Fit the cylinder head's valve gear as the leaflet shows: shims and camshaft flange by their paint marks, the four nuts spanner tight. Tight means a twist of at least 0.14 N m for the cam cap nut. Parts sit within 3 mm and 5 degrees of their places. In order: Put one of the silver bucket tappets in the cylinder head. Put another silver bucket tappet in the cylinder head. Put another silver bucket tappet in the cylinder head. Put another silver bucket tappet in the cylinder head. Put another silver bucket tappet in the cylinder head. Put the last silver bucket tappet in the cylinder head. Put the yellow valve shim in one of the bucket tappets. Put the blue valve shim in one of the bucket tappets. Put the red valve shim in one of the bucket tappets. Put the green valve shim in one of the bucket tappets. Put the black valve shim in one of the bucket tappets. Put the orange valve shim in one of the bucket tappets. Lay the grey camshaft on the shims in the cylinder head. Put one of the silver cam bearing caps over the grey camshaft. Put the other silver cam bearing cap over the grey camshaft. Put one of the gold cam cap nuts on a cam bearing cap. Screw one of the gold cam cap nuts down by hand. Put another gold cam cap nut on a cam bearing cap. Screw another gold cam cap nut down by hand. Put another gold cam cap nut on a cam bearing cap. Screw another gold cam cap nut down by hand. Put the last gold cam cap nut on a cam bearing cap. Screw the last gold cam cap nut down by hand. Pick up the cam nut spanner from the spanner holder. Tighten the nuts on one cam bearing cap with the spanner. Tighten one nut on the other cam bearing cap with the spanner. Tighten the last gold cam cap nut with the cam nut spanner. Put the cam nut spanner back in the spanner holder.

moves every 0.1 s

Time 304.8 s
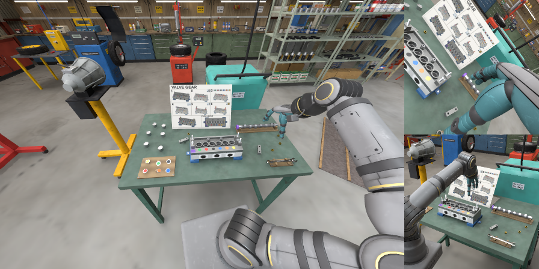C544 R568585347500600500476500597081t513490603i520589604m505590605e570565249

R500500501
hold
Ri501500500
Rm501500500
Ri502500500m502500500
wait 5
B501503499
B503510497
B506521494
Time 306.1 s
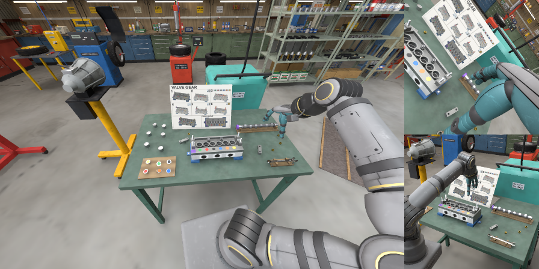C544 R568586347500600500476500597081t513490603i520589604m505590605e569565249

B510533491
B513543488
B516552485
B518558483
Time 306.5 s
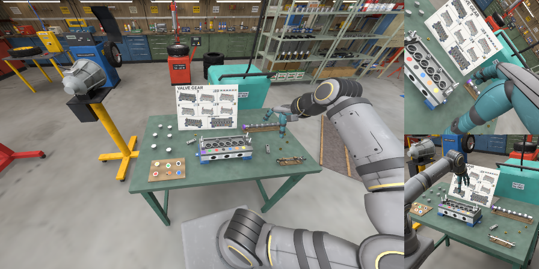C544 R568585347500600500476500597081t513490603i520589604m505590605e572565249

B519564482
B520567481
B521570480
B521569480
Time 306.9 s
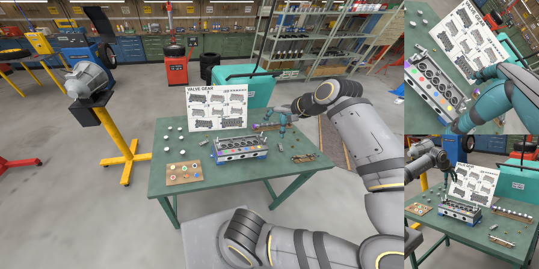C544 R568585347500600500476500597081t513490603i520589604m505590605e573565249

B521567481
B519563482
B517557483
B515549486
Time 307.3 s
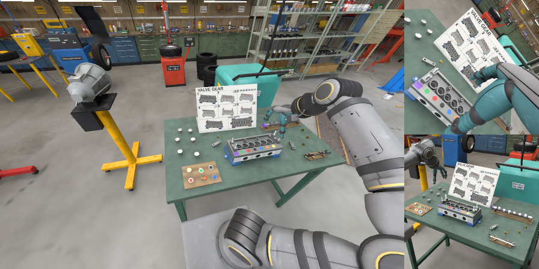C544 R568585347500600500476500597081t513490603i520589604m505590605e570565249

B512540489
B509530492
B505519494
hold
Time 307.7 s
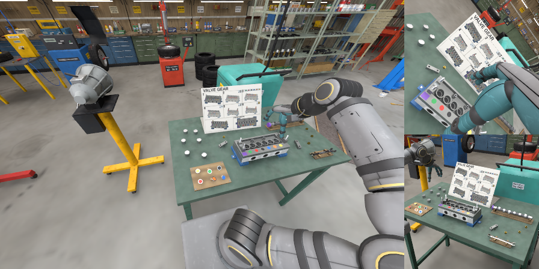C544 R568585347500600500476500597081t513490603i520589604m505590605e571565249

hold
hold
hold
hold
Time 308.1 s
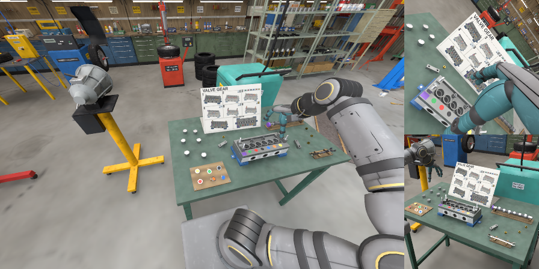C544 R568585347500600500476500597081t513490603i520589604m505590605e570565249

hold
hold
Re491494499
Re478485498
Re465477499
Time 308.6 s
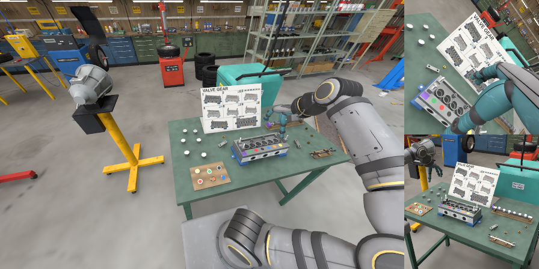C544 R568585347500600500476500597081t513490603i520589604m505590605e568564249

Re457474501
Re454475504
Re454478508
Re456481511
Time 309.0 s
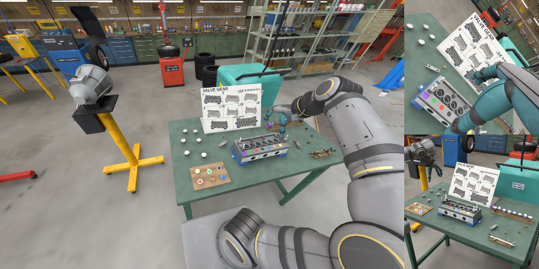C544 R568585347500600500475500597081t513490603i520589604m505590605e555556249

Re459484513
Re464487514
hold
hold
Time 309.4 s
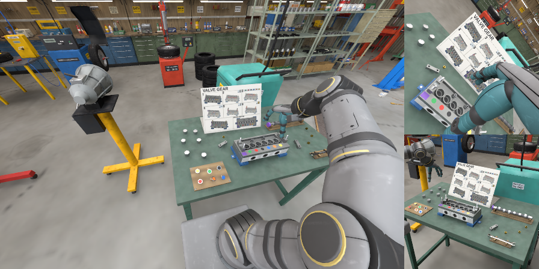C544 R568585347500600500476500597081t513490603i520589604m505590605e543552253

hold
R500501501
hold
hold
hold
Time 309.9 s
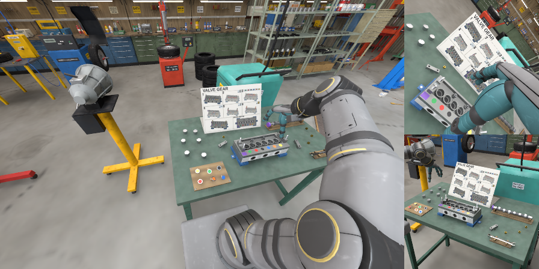C544 R568585347500600500476500597081t513490603i520589604m505590605e542552254

R489500505500499500500t500505501i500492501m500494500
R477500509500498500500t500511501i500486501m500489500
R458501515500497500500t500512501i500487500m500488500
R444502519500496500500t500512500i500489500m500488500
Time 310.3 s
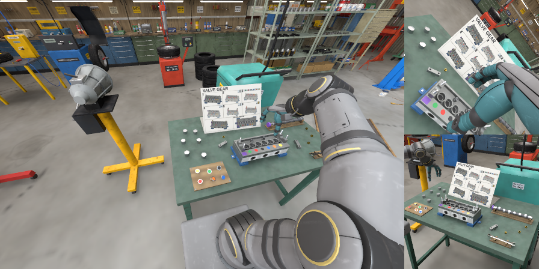C544 R564585348500600500475500597070t513497605i520578606m505581605e542552253

R433507523500495500500t500511500i500490500m500488500
R429514524500494500500t500510500i500495500m500490500
R429524524500493500500t500505500i500496500m500495500
R433533523500493501500t500504500m500497500
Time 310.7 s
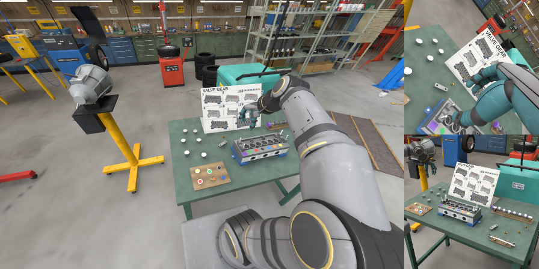C544 R542589356501600500469500595044t513511605i520567605m505567605e540551255

R439543521500493501500t500505500i500496500m500497500
R444552519500494501500t500501500i500499500m500499500
R451560516500494500500
R457565514500494500500t500499500
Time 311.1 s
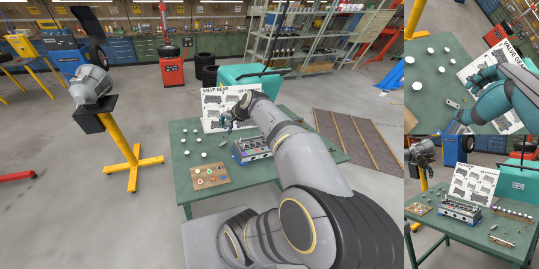C544 R524603362500600500462500593040t513513605i520565605m505566605e538550261

R461568512500494500500
R464570512500494500500
R466570511500494500500
R468567511501495500500
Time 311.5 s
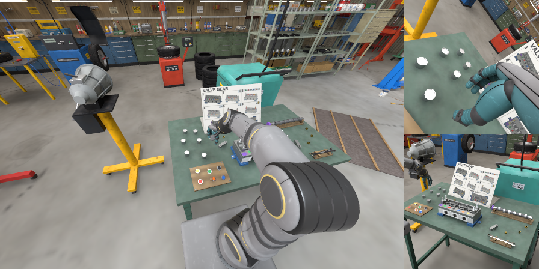C544 R512624365500600499456501590040t513513605i520565605m505566605e534549271

R473560510501496500500
R477551509501496500500
R484538507
R489526505
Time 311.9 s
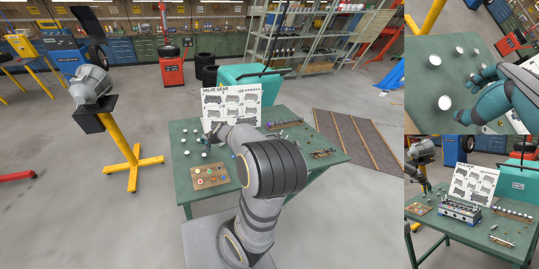C544 R505639368500600500452500588040t513513605i520565605m505566605e527551282

R494514503
hold
hold
R500501500
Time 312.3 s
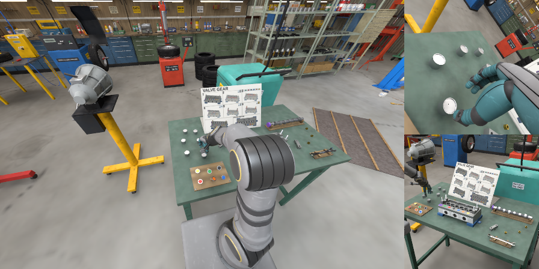C544 R503644369500600500452500587040t513513605i520565605m505566605e525551284

hold
hold
R501508501
R501518502
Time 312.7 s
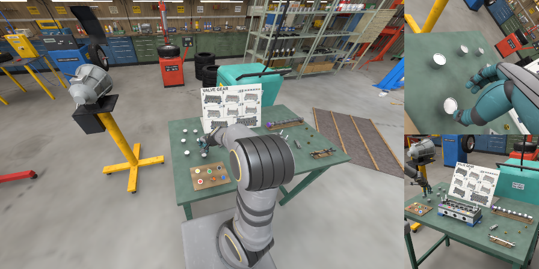C544 R503644369500600500452500587040t513513605i520565605m505566605e525551285

R501528502
R500533502
R501531501
R501525500t500503500i500497500m500497500
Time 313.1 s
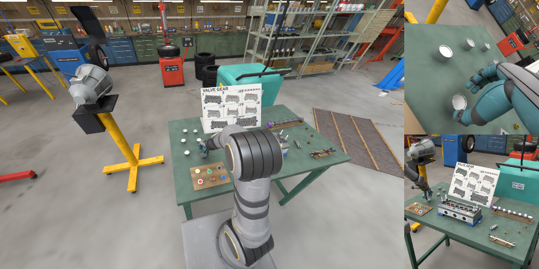C544 R503653369500600500452500587040t513513605i520565605m505566605e524553290

R501516500t500505500i500495500m500495500
Rt500505500i500495500m500495500
R500504501t500505500i500495500m500495500
Rt500505500i500495500m500495500
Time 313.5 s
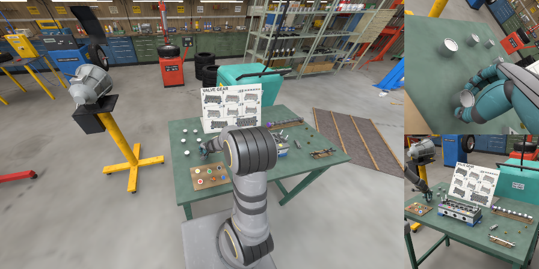C544 R503657369500600500452500587030t513518605i520560605m505560605e523555293

Rt500505500i500495500m500495500
Rt500501500i500495500m500495500
R501500500t500503499i500498499m500499499
Rt500510497i499496498m500497498
